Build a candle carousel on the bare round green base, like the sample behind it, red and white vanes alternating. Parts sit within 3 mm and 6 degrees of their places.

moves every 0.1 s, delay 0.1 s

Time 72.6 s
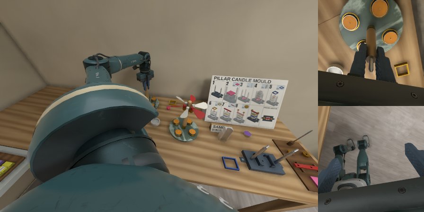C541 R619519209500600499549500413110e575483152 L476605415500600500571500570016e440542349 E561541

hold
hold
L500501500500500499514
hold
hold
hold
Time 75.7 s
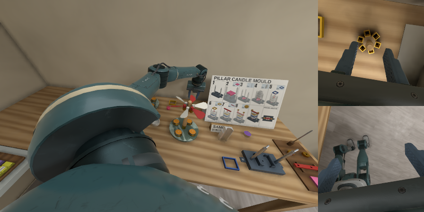C541 R619519209500600499549500413110e575483152 L560620409506598520597500474044e497552354 E561541

L501505500
hold
hold
L499500501
hold
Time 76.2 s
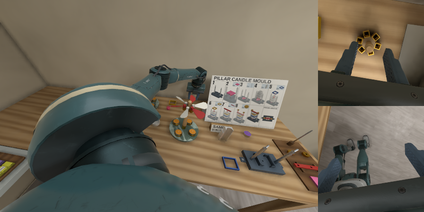C541 R619519209500600499549500413110e575483152 L560621409506598520597500474044e498552354 E561541

L499504500
L499511499500500500484
L499518499
L499521499
L500517500
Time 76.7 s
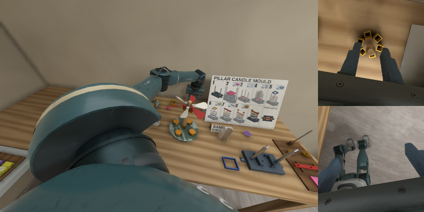C541 R619519209500600499549500413110e575483152 L560627408506598520597500474028e499555353 E561541

L500511500
L501505500
hold
hold
L500500500500500500483
hold
